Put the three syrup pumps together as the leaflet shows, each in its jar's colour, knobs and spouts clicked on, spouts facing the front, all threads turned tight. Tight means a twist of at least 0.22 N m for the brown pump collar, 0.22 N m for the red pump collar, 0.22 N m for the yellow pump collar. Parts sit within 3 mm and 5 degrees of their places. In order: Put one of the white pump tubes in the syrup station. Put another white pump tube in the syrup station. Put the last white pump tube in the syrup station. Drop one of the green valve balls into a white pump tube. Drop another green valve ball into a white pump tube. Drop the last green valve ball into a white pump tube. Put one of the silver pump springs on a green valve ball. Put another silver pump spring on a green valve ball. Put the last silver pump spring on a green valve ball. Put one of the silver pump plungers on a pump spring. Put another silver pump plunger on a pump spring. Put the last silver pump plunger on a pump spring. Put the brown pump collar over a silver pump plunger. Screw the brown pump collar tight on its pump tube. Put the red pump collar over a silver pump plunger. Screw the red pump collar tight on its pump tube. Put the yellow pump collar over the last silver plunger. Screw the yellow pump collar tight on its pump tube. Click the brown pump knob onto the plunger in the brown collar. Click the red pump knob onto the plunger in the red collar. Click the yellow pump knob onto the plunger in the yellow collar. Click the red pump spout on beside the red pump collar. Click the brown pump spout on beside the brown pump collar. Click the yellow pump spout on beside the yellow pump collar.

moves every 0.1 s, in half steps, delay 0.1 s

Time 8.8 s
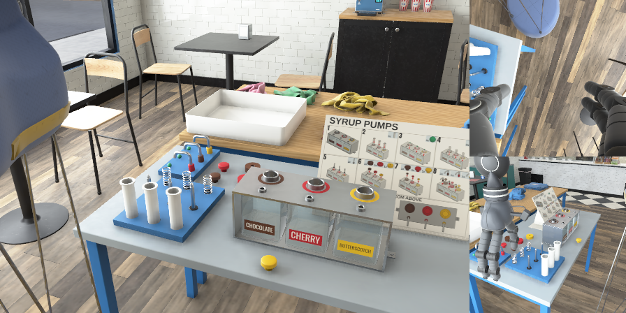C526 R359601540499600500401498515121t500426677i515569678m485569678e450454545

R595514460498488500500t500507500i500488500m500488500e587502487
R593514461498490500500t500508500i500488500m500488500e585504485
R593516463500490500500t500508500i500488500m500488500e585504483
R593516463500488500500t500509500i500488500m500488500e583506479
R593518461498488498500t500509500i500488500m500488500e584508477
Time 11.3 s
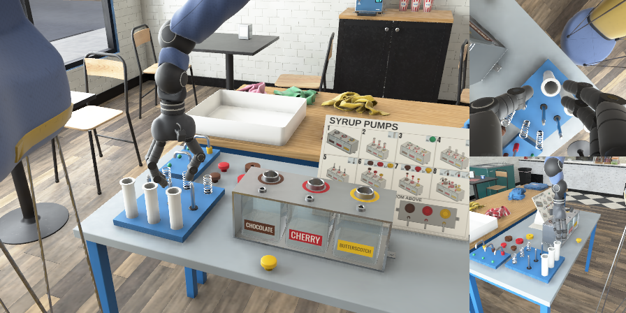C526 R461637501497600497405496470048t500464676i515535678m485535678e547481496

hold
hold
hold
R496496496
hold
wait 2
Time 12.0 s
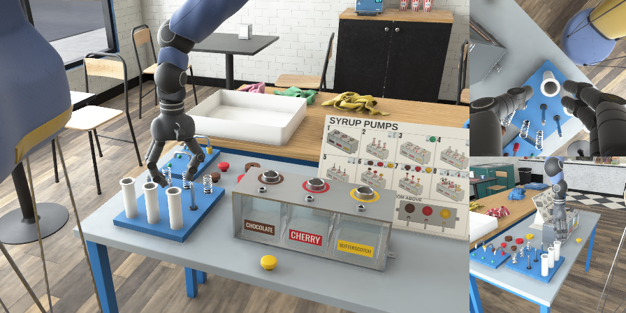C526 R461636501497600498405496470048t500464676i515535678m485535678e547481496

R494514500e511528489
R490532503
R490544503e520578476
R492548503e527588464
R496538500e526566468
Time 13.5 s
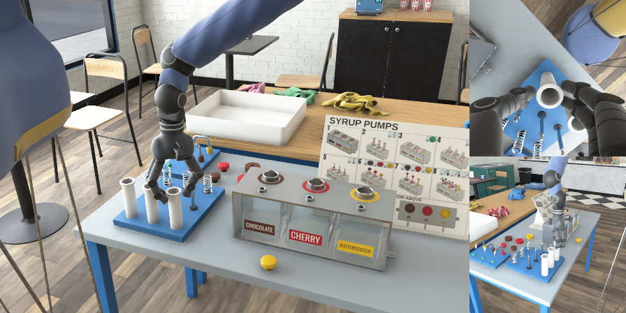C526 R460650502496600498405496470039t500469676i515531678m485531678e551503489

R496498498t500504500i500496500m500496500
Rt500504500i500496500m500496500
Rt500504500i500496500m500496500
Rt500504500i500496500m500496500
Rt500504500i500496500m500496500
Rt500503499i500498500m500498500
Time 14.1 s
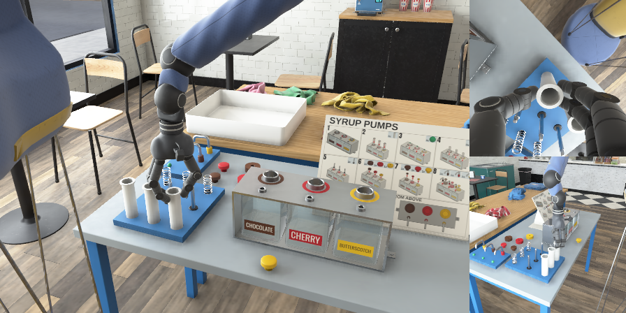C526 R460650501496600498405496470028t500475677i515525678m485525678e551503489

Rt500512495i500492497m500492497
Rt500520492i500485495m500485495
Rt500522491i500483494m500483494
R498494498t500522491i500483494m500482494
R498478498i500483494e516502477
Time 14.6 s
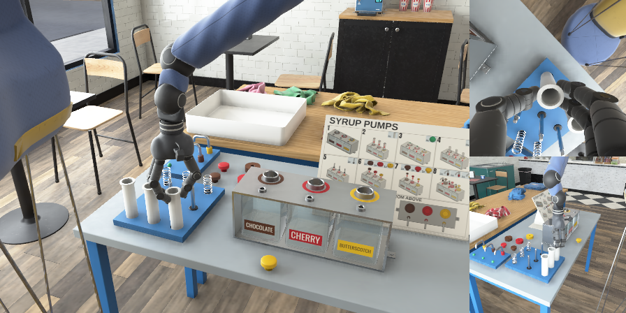C526 R460649501496600498405496470023t500478675i515523677m485524677e551503489

R498456498500502500500e525506460
R502436498500506500500e532504447
R508420497500510500500e534482447
R522408496500512500500
R536404495500514500500
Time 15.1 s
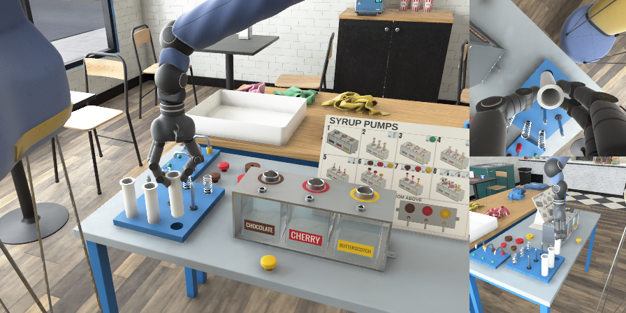C526 R463632501496600498403495476023t500478675i515523677m485524677e559499477

R552412492500514498500
R565420491500514498500
R577432488498514498500
R585442485498514500500e540464376
R591452487498514500500e536472371
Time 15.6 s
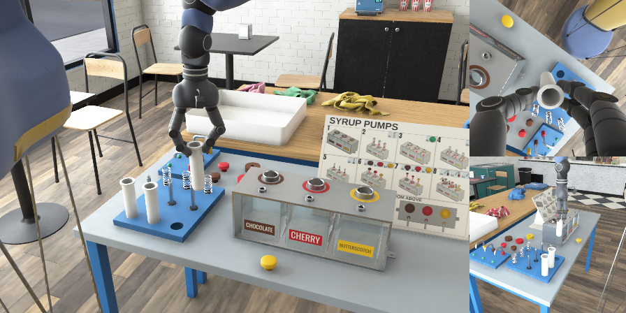C526 R482612498495600499401495489023t500478675i515523677m485524677e571486449

R593458489500514498500
R595466486500514498500
R597472486498516498500
R601476488500516498500
R601480486500514498500
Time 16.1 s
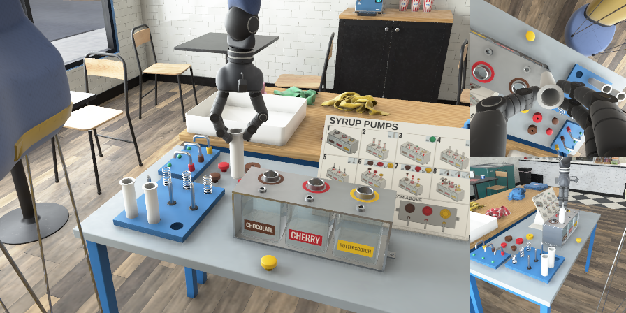C526 R509604495495600499400495503023t500478675i515523677m485524677e576486416

R599484484500514498500
R601486486500514498500
R601488486500514498500
R601490486500514498500
R601492486500514498500
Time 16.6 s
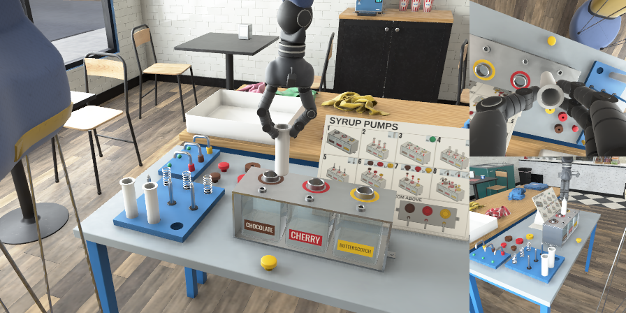C526 R537601491495600500401495516023t500478675i515523677m485524677e575489393

R601492486500514498500
R601492486500514498500
R601496486500514496500
R601500486500514496500
R599504486500514498500
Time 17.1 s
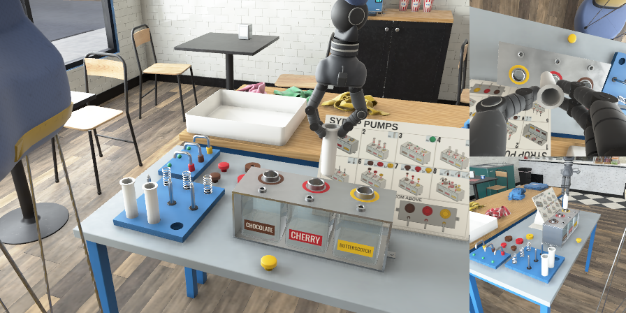C526 R566600488495600500404495529023t500478675i515523677m485524677e574491383

R589512487500514498500
R575520488500512498500
R548526492500508498500
R522526496500506496500
R504514498
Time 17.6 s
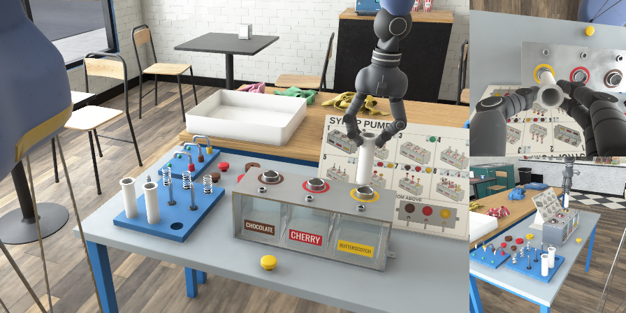C526 R583607485495600500408495538023t500478675i515523677m485524677e574492382

R498502498502500498500
hold
R496496498
hold
hold
hold
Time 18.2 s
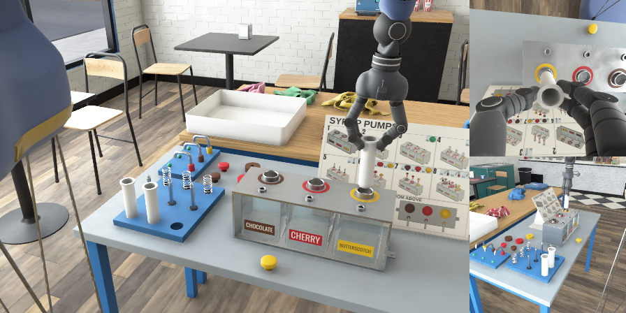C526 R583607485496600501407496538023t500478675i515523677m485524677e574492382

R496496500
hold
Rt500520492i500482494m500481493
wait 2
R500502496500500502500
R504508496
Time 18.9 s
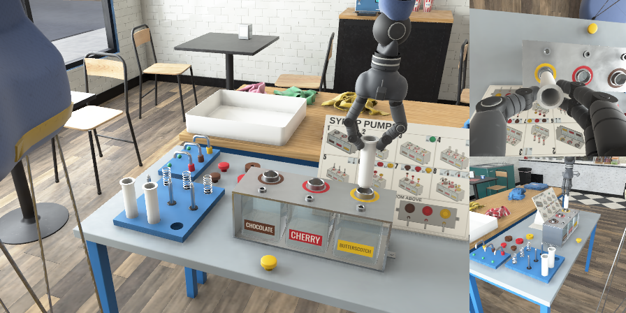C526 R583607486496600501407496538023t500477675i515523677m485524677e574492382

R502516496500500502500
R500520498
R498524498
R496530498
R496546498
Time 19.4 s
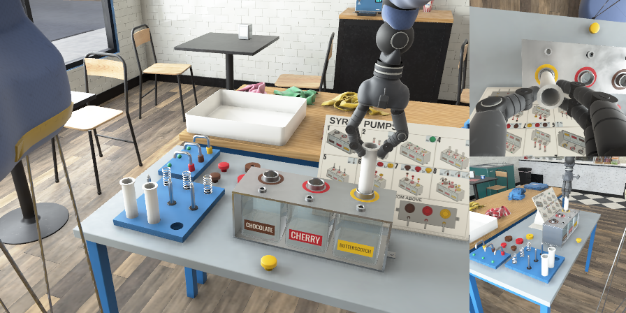C526 R584614485494600501408494538023t500477675i515523677m485524677e574492384

R498562498
R498572498
R498572498
R496560498
R496540498
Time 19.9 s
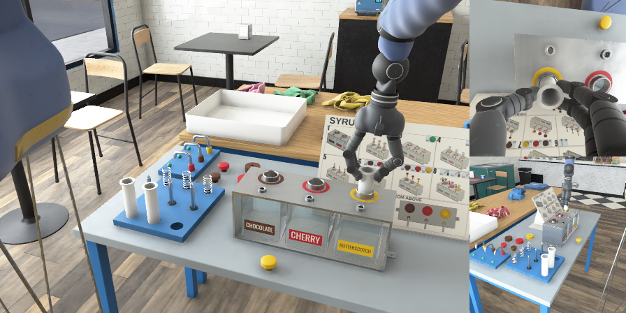C526 R584632485494600500408494538023t500477675i515523677m485524677e575494391

R498518498
hold
hold
Rt500511496i500491497m500490497
R498496498t500501500i500499500m500499500
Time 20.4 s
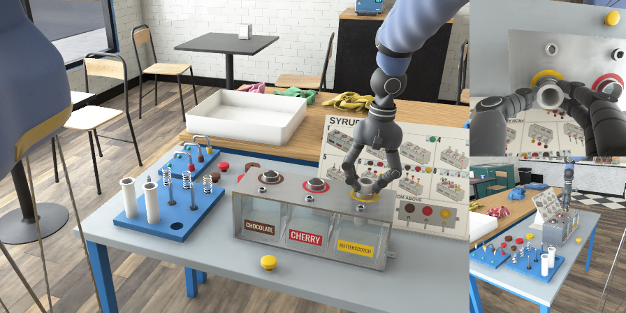C526 R584636485494600501408494538023t500477676i515523677m485524677e575495392

Rt500499500i500501500m500501500
R496496500t500498500i500503500m500503500
Rt500497499i500504500m500504500
R496492498t500492500i500508500m500508500
R498472498t500489500i500510500m500509500
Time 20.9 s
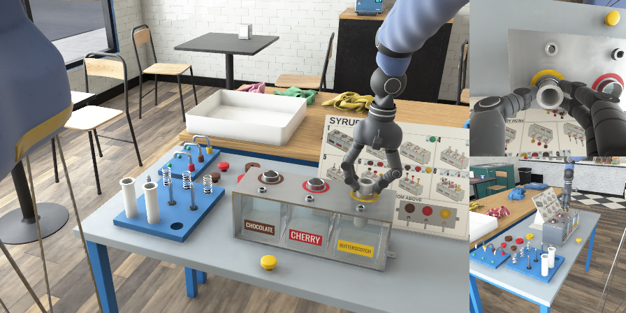C526 R584636485494600501408494538032t500473676i515527677m485528678e575495392

R494450498500498500500
R478434502500494500500m500503500
R456428503500490500500
R429434512500488500500
R407450515498486500500t500500501i500500501
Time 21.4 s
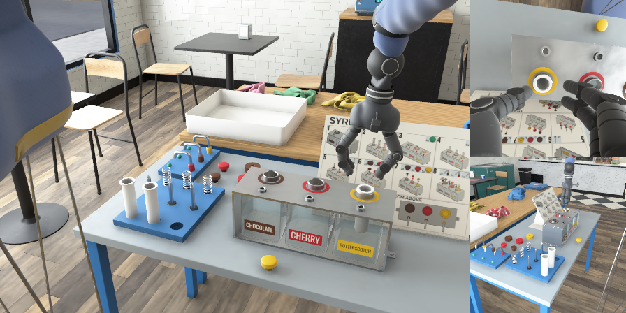C526 R578622486495600501406495533050t500463676i515536677m485535678e574493386

R395466516498486500500
R391478519498486500500
R389486517500486502500
R389490517500486502500
R389494515500486500500
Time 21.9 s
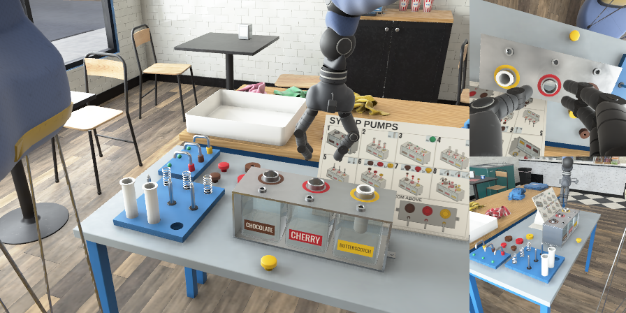C526 R550615491495600500402495520050t500463677i515536678m485535678e575493393

R389498517500486500500
R389502517498486502500
R389502517500486502500e504484580
R389504517500486502500
R377504518500484500500
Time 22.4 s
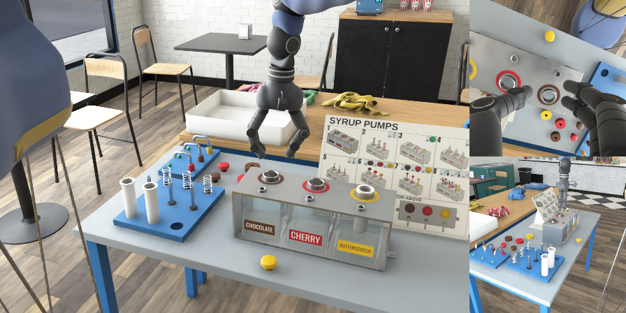C526 R523616496496600499400496508050t500463677i515536678m485535678e576492413

R381506517500484500500
R389510517500486502500
R391510517500486502500e484508602
R391512515500486500500e477510612
R391512517500486500500e471512615
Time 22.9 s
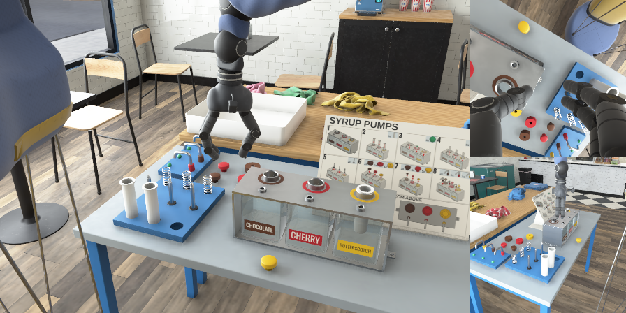C526 R491619501496600498400496494050t500463677i515536678m485535678e572494445

R391514517500486502500e463520611
R391516517500486502500e460524607
R391520515500486500500e453530612
R393524516502486500500e443532611
R395532516500486500500e440538605
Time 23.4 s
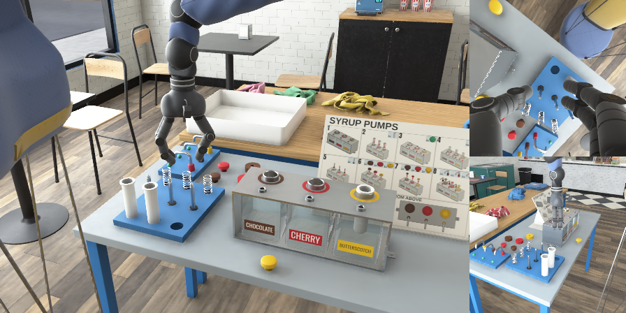C526 R462624506497600498402496481050t500463677i515536678m485535678e558501479

R405542515500486502500e439546587
R419550510500488502500e447550566
R450548506502492500500e463542539
R478540500502494500500
R494522498
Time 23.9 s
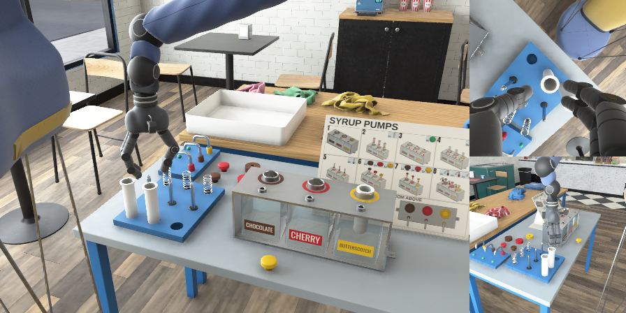C526 R443637509497600498404497471050t500463677i515536678m485535678e544512497

hold
hold
hold
R496512498
R496526498
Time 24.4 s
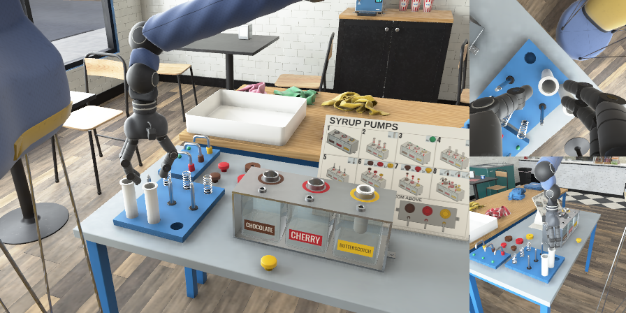C526 R443639509496600498405496470050t500463677i515536678m485535678e543514497

R498536498
R498538498
R498530498
R498520498
R498508498
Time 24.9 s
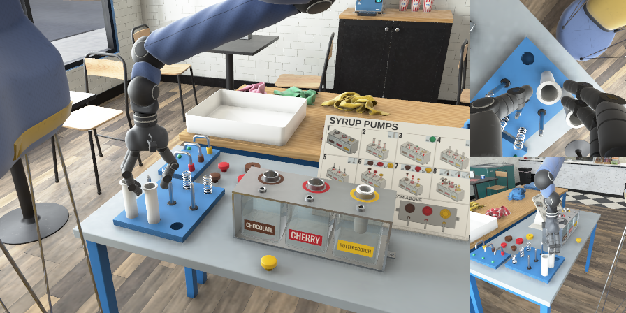C526 R443648509497600498405496470050t500463677i515536678m485535678e543520496

hold
hold
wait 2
R498500498t500506500i500494500m500496501
R498502498
Rt500506500i500494500m500495500
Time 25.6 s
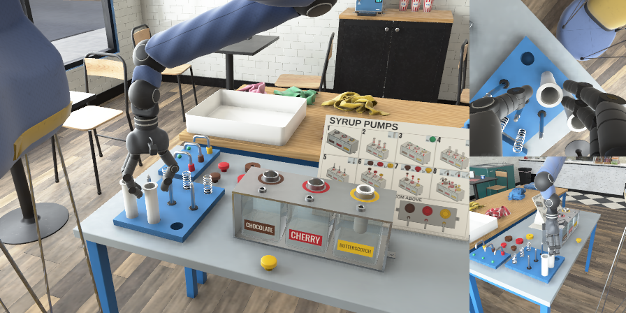C526 R443649509497600498405496470045t500466677i515533678m485533678e543521495

Rt500506500i500494500m500494500
Rt500506500i500494500m500494500
Rt500506500i500494500m500494500
Rt500506500i500494500m500494500
Rt500501500i500499500m500494500
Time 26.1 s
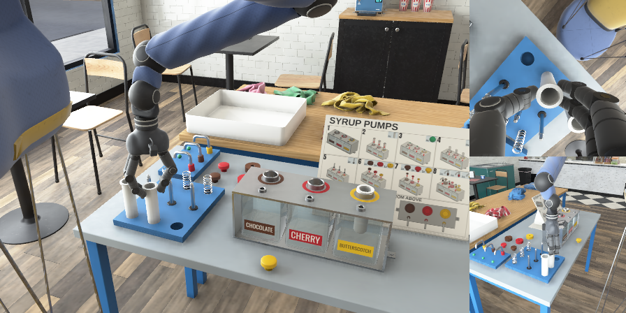C526 R443650509497600498405496470028t500475677i515525679m485525679e543521495

Rt500505498i500496498m500496498
Rt500514494i500489496m500490496
Rt500520492i500486495m500487495
hold
Rt500517494
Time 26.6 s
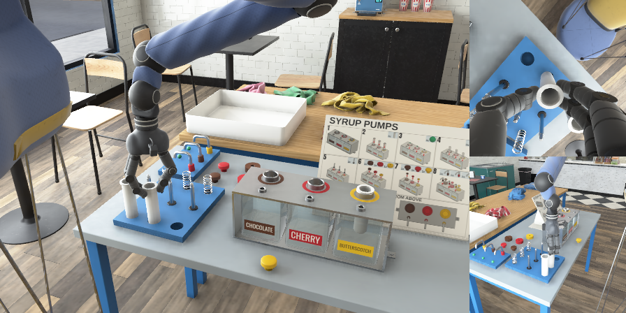C526 R443650509497600498405496470024t500477676i515523678m485523678e543521495

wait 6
R498476498e508482497
R500454498500502500500e512466497
R512432497500506500500e523450486
R528418494498512500500
R550414492498516500500t500519493i500485495m500485495
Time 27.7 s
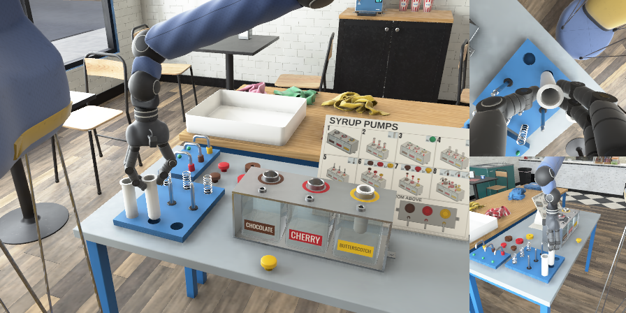C526 R445639509496600498404496473024t500477676i515523678m485523678e547511493

R569420491500516498500t500521492i500483494m500483494
R583430489500516498500t500523490i500481493m500481493
R589438489498516500500e566446391
R593446489498518500500e561452383
R596450490500518498500e557458379
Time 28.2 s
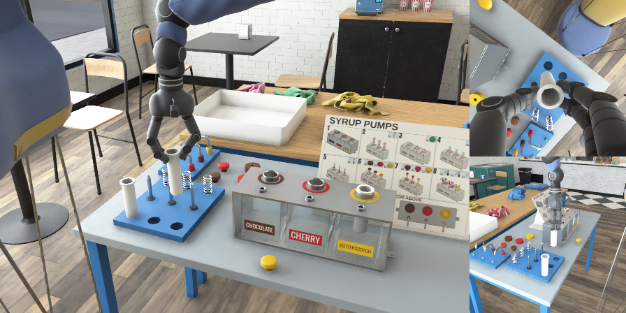C526 R466620506495600499401495488023t500477676i515523678m485523678e564496467

R599454488500516498500e548468374
R601458488500516498500e542474372
R601464486498518498500e536480377
R601464488500518498500e525486380
R604466490500516498500e521490384
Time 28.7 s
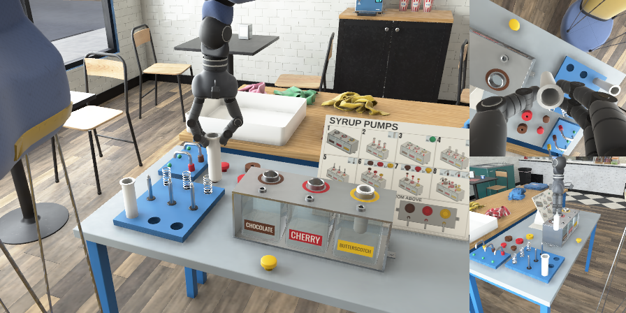C526 R494609503495600499400495504023t500477676i515523678m485523678e574489434

R603468488500516498500e513494391
R603470488500516498500e508496399
R603472488500516498500
R603474488500518498500
R605478486498518498500
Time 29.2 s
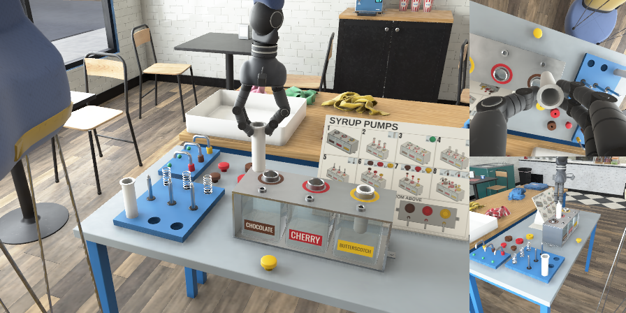C526 R523601500495600500402495519023t500477676i515523678m485523678e576489408

R607484488500516498500
R603492488500516498500
R591508489500516498500
R576524492500514498500
R546534494500510498500
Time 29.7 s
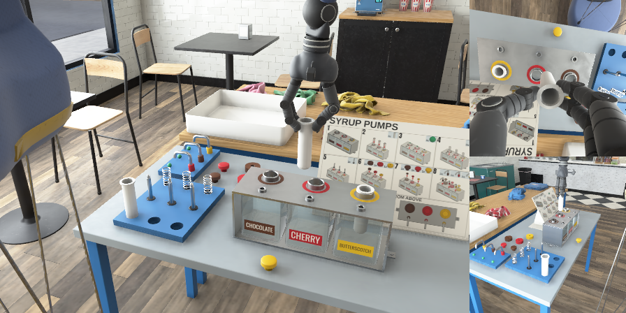C526 R551601497495600500406495534023t500477676i515523678m485523678e576490395

R518534497500506498500
R502520498
R498504498
Rt500520492i500483494m500482493
R496496498t500515495i500487496m500486495
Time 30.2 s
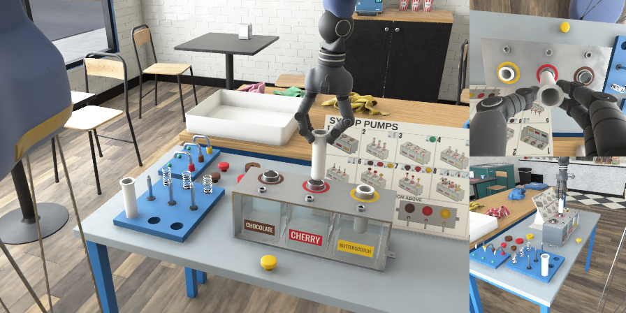C526 R555607497495600500408496538023t500477676i515523678m485523678e576491395

hold
hold
R496496500t500516494
R496496500
R496496500
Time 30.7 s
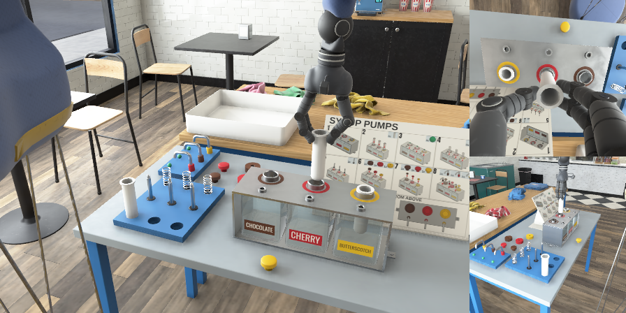C526 R555607497495600500408496538024t500477676i515523678m485523678e576491395

hold
hold
R496504498504500500500
R496510498
R496516498504500502500
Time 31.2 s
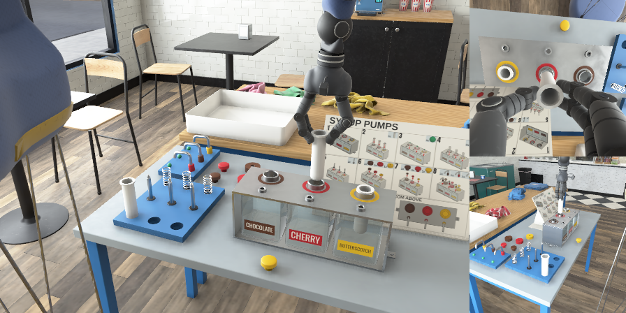C526 R555609497496600502408495538024t500477676i515523678m485523678e575491394

R498522498
R498526498
R496530500
R496548500e503502516
R498564498e504502522
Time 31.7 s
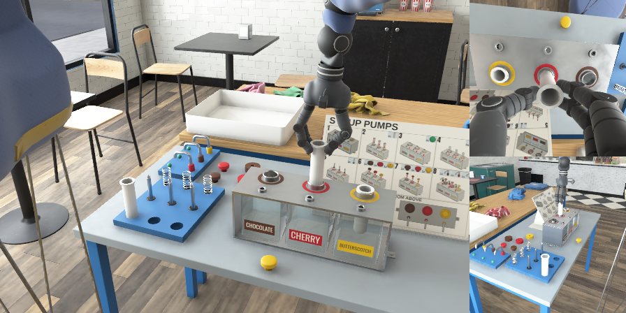C526 R555618497495600502408494538024t500477676i515523678m485523678e576492397

R498570498t500517493i500486495
R496570498t500520492i500484495m500484494
R498558498t500522491i500482494m500482493
R496540498t500523491m500481493
R496518498
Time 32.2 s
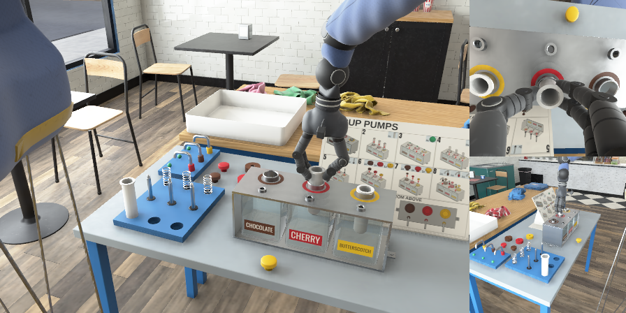C526 R555636497495600502408494538023t500477676i515522678m485523678e576495403

hold
hold
Rt500512496i500491497m500491497
R498498500t500501500i500499500m500499500
Rt500499500i500502500m500501500
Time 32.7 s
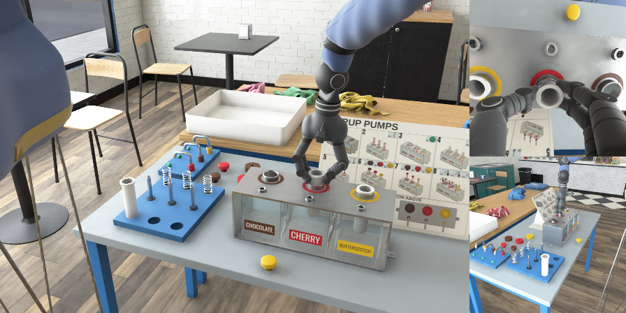C526 R555636497495600503408494538025t500475677i515522677m485523678e576495403

Rt500498499i500503500m500503500
Rt500497499i500504500m500504499
R496492498t500492500i500508500m500508500
R496472498t500489500i500511500m500510500
R494452498t500492500i500508500
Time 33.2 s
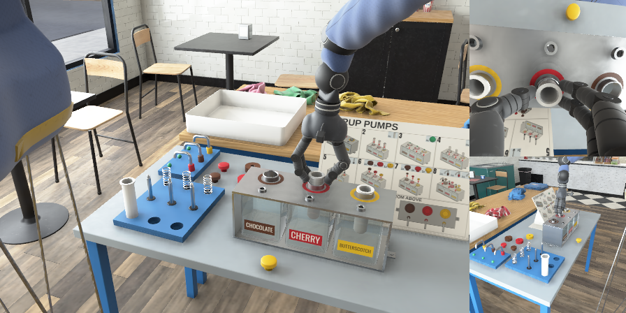C526 R555634498495600503408494538042t500467676i515531678m485531678e576495402

R478442500m500504500
R454442504
R427452510
R405464514
R395474516498500500500e502494554
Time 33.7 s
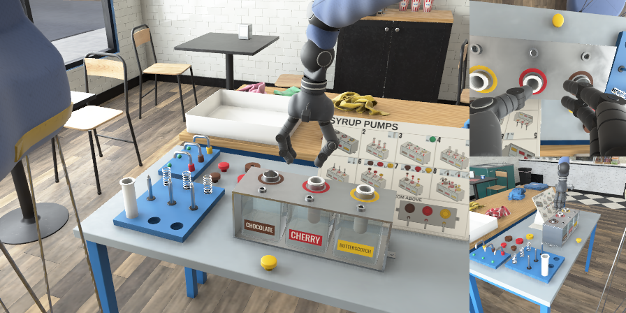C526 R541621499495600503408494538050t500463676i515535678m485535678e576493403

R391482515e501492562
R391488515498500500500e499498568
R391492513e498502572
R391494513e494502579
R389498513e489504587
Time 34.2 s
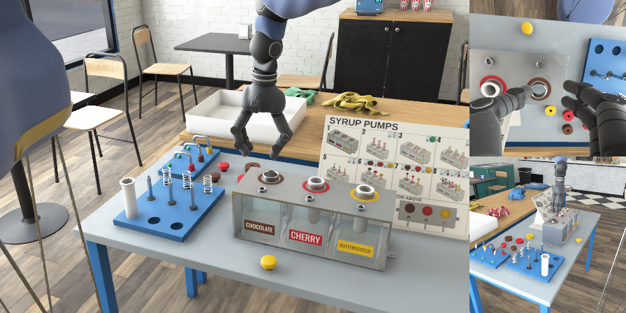C526 R512619504496600502408495538050t500463676i515535678m485535678e576492424

R389500515e487504591
R391500515
R391502515
R391502513
R391504515500500500500e463512611
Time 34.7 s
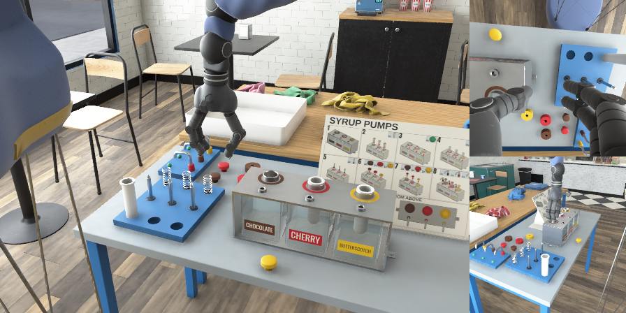C526 R483620508496600502408495538050t500463676i515535678m485535678e570495453

R391506515
R391508515498500500500
R391508513e442522609
R391514513e436522607
R391516515e430524604
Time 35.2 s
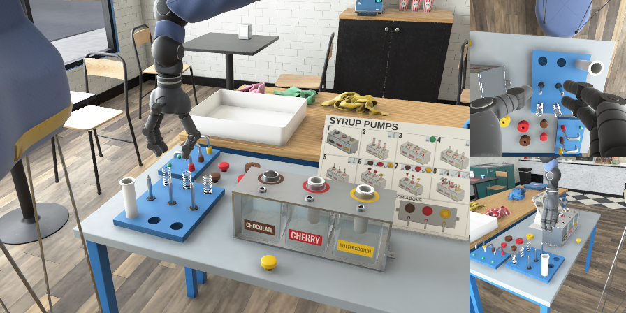C526 R454623512496600501408496538050t500463676i515535678m485535678e553499486

R393522512
R397528512
R407540511
R420548508e438548555
R450546506
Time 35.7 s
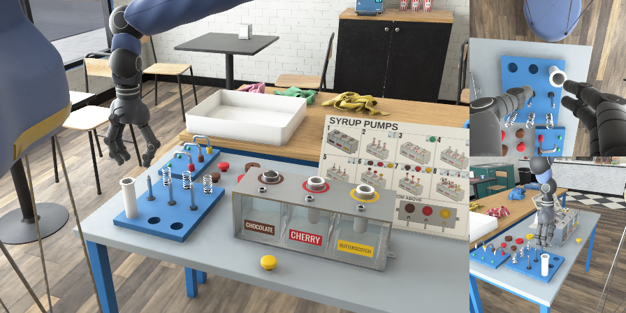C526 R428633516496600500408496538050t500463676i515535678m485535678e531511511

R478538502
R494522496
hold
R498498500
hold
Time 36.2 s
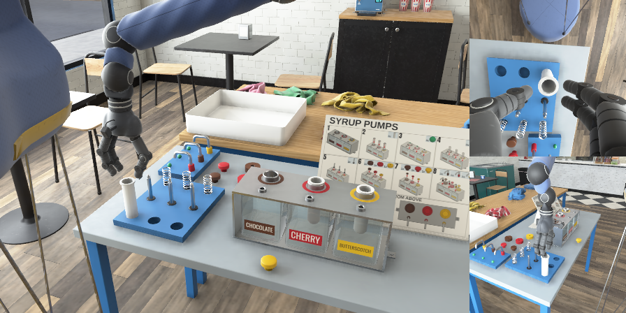C526 R425639516496600501408496538050t500463676i515535678m485535678e529515512

R496500500
R496510498
R498524496
R500536496
R500538496
